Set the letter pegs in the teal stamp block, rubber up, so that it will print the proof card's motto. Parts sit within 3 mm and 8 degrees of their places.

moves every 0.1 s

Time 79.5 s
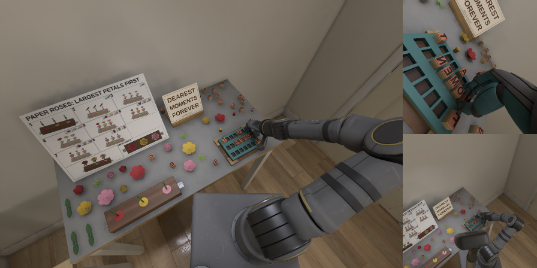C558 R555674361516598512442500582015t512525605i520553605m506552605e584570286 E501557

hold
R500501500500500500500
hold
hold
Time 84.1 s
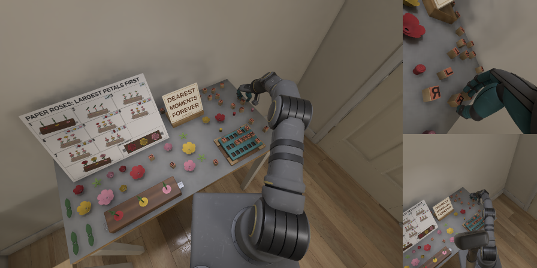C558 R553673414515598515428500569027t513520604i520559606m506559605e553592322 E501557

R500512500t500502501i500496500m499497500
R499514500t500504501i500494500m499495500
R500511500t500505500i500494500m500495500
Rt500506500i500494500m500495500
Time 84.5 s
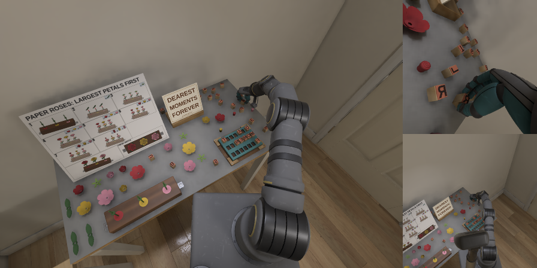C558 R552678414515598515428500569018t513523605i520553606m505555605e554595323 E501557

Rt500502500i500494500m500495500
R500500500t500504499i499497499m500499499
R500499500t501510497i499496498m500497498
R500491500t502516495i498495497m500496497
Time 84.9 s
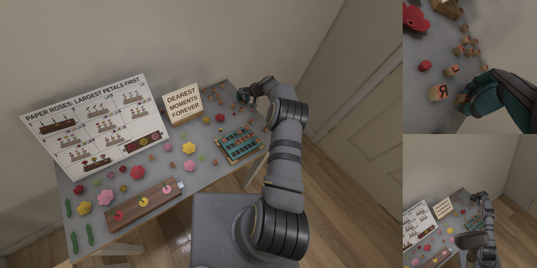C558 R552678414515598515428500569016t513524605i520552606m505553605e554596323 E501557

R500482498i499494498m500494498
R499473489500498500500i499492498
R496469476501496501500m499493498
R493467462501498502500
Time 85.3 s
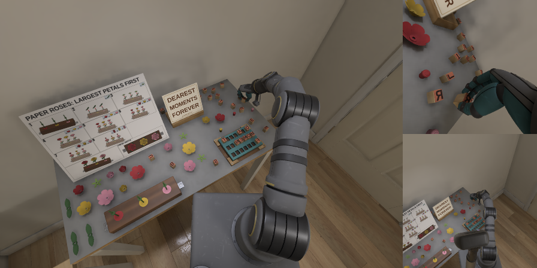C558 R552669409514598516426499567015t513525604i521552606m505553605e554587320 E501557

R489470452501501504500
R486480444499507507500e515449462
R484490438498511510500e521459460
R483498435499513511500e527468458
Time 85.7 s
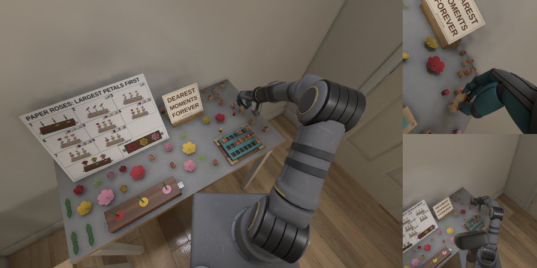C558 R546663390507599516433493574015t513525604i521552606m505553605e559568308 E501557

R482501436500512511500e534479457
R485503447500510508500e539492462
R488503460499507506500
R490504469499506504500
